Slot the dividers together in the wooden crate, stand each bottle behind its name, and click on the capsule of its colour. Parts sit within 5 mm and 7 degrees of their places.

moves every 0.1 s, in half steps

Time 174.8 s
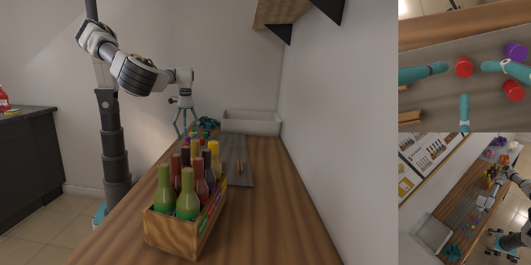C518 R487582508500600500578500563054t500467699i529517699m471517699e456506423

R497534501t500505500i496498500m504497500e493506496
R497546501t500505500i496498500m504498500e494510499
R497548501t500505500i496498500m504498500
R496540503t500505500i496498500m504498500
R497528501t500505500i496497500m504498500
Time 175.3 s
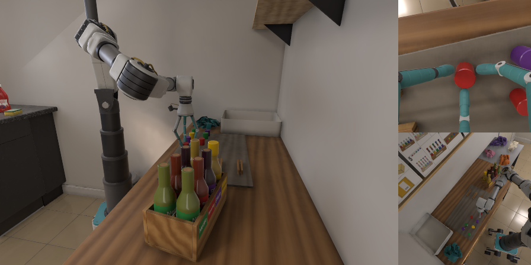C518 R486592508499600500578500563036t500477699i521513699m479512699e455508423

Rt500505500i496497500m504498500
Rt500505500i496498500m504498500
Rt500505500i496498500m504498500
Rt500499500i500500501m499500500
Rt500509497i488493496m512493496
Rt500520492i475485489m525485489
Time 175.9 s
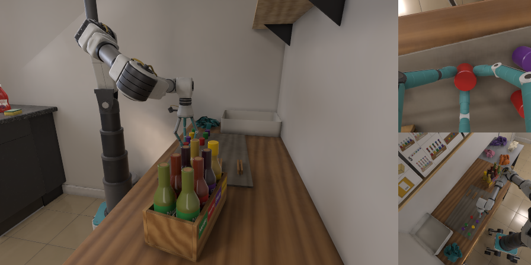C518 R487593508500600500578500563026t500482699i517510699m483510699e454509424

Rt500528489i466480483m534480484
hold
Rt500525490
hold
hold
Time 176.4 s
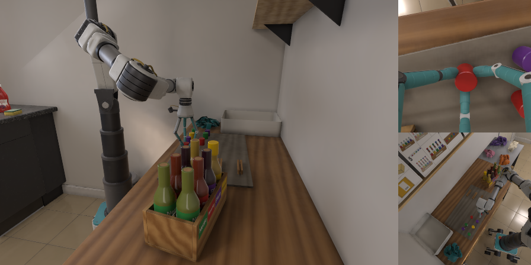C518 R487593508500600500578500563024t500484698i516510699m483510699e454509424

hold
hold
R499498502
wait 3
R497482501
R499462497t500524492m534480484
R500436482
R502418461
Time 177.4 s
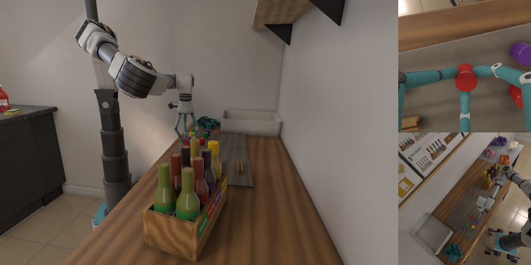C518 R487588507500600500578500563024t500484698i517510699m483510699e454507422

R504412435
R508414412
R508422399
R510426391
R510432386
